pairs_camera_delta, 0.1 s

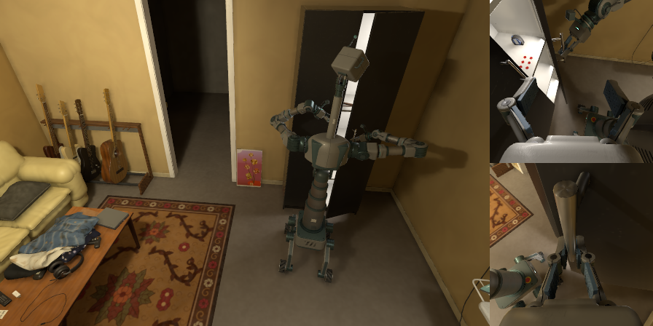R 892 -191 2172, -52 12 85, 77 -37 52, 11. L 657 -335 2014, 85 41 34, 3 60 -80, 96. Base. Camera 1660, 0 -82 -57

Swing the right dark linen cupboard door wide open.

R: position x=+17 y=+23 z=-32 rotation rx=-0.5 ry=-1.8 rz=-1.8 grip=-11 | L: position x=-3 y=+0 z=-1 rotation rx=+0.1 ry=+0.0 rz=+0.0 | base forward=+0 left=+0 turn_left=+0.0
